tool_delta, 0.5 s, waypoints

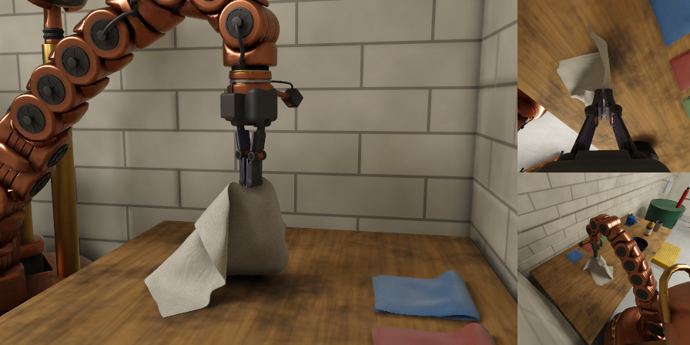R -13 118 743, 0 100 0, 71 0 -71, 2. Camera 297, 0 15 99, 100 0 0

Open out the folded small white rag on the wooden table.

R551585608487503454498
